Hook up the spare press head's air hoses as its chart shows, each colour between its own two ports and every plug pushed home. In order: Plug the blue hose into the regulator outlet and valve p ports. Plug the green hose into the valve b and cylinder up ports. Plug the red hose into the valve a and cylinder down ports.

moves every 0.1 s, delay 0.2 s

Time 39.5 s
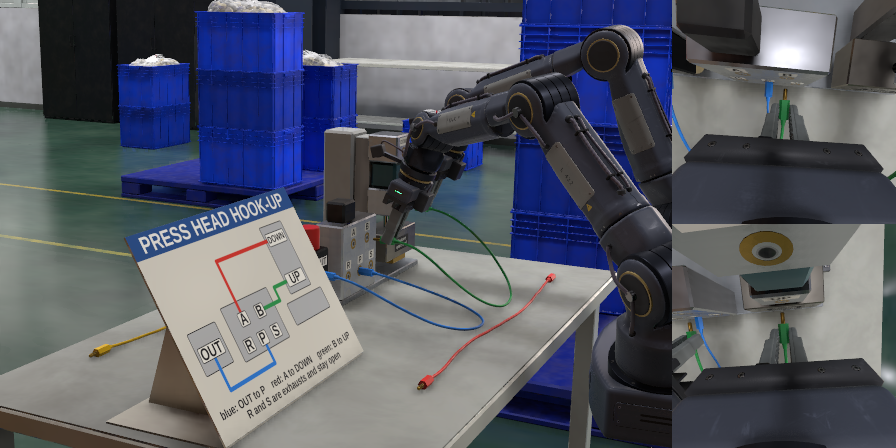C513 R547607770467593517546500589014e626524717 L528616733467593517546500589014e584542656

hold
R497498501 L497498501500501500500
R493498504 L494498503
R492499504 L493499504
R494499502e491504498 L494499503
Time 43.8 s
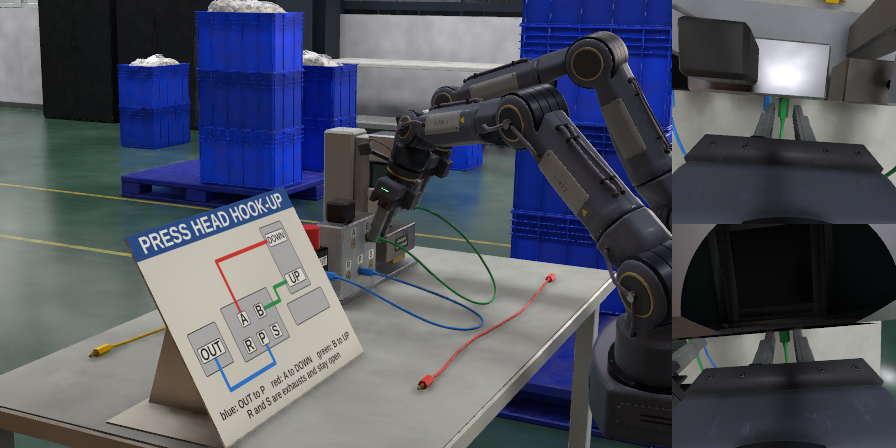C513 R540607774467593517546500589026e620527719 L522615736466592518547500588026e580547659

R501499499
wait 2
R507487496501501500500 L504488495500499500500
R514477494501503500503 L508478488500497500503
R522479494500509500500 L510479471500491500500
R527490497500516500500 L508491456500484500500
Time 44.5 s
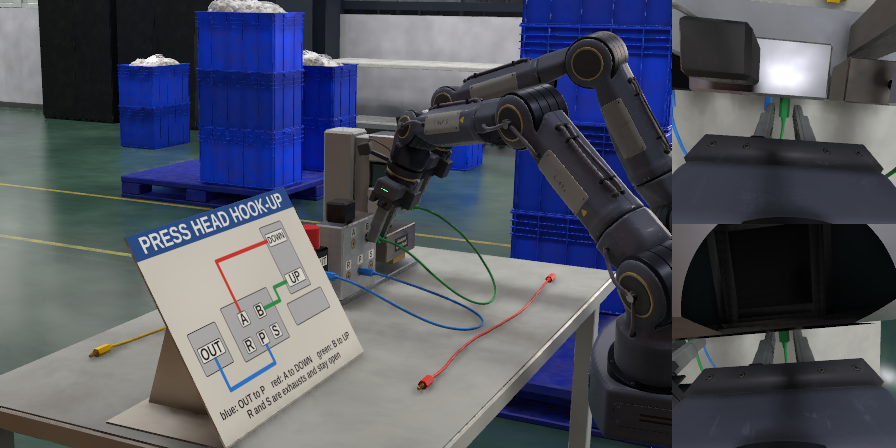C513 R542604773467593518547499588026e623525717 L522613735466593517546500589026e582544657

R527499498500519500500 L505501448500481500500
R526505499500520500500 L503507448499480499500
R526509500500520499500 L503509448499480499500
R526510500500519499500 L503510448499480500500
R527509500500519499500 L504509448499481500500
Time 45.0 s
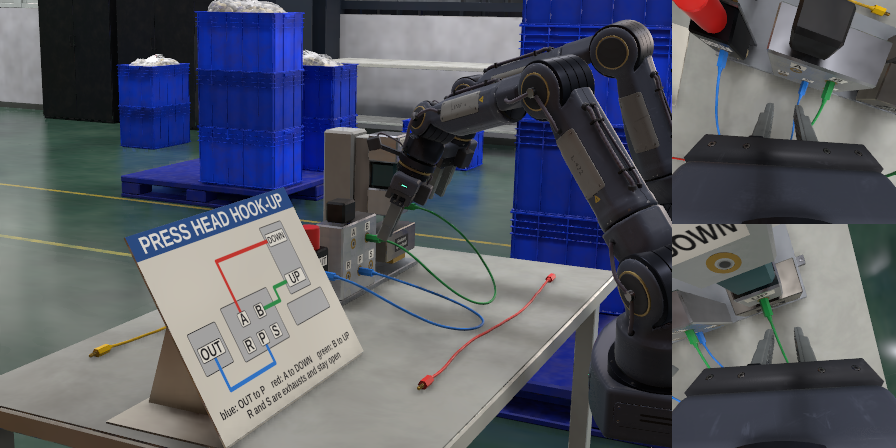C513 R555601772474593527571500570029e629521710 L525611712463593506518500598029e589532645

R530509500500520499500e499500481 L504508447500481499500
R531510499500520500500e498500480 L505507447500480499500
R531511498500519500500e498500482 L506507446500480500500
R531511498500519500500e498501484 L507507448499480500500
R532512498500520499500 L506508446499480499500
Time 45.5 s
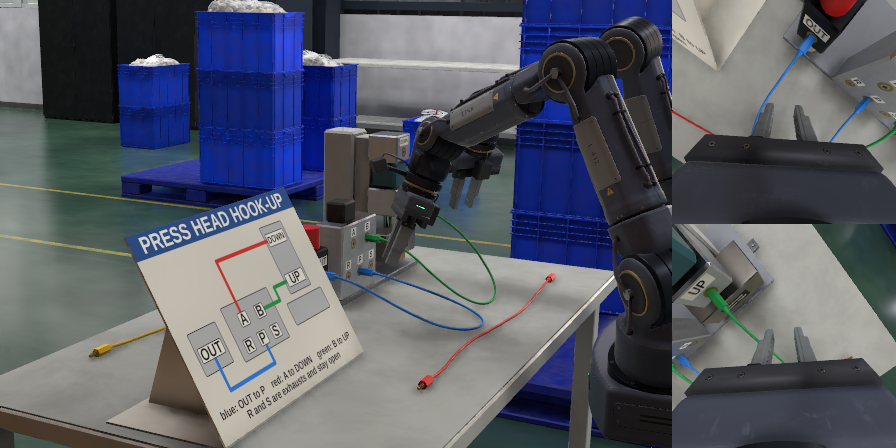C513 R570607772485593534591500541029e630521701 L526616684464593493482500598029e594525635

R532513497500520499500 L506508447499481499500
R533514497500519499500 L507509447500481500500
R534514496500519500500 L509509447500480500500
R535514496501520500500 L509508446500480500500
R535514495501519500500 L509507448499481500500
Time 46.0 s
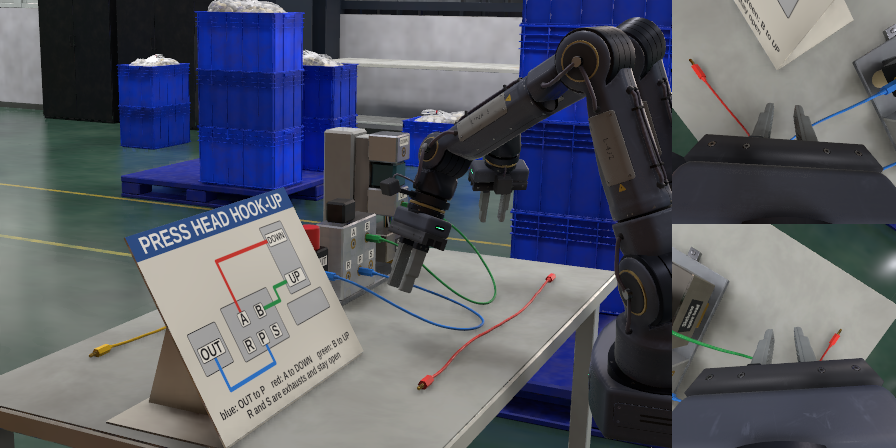C513 R587614771499593537600499507029e628522693 L529621656469593481449501586029e597521625

R536515494500519500500 L510508446499480501500
R536516494500519500500 L511508448500480501500
R536517494501520500500 L511508448500481501500
R533519494501518500500 L510510453499483500500
R529520495500515500500 L509514460499485500500
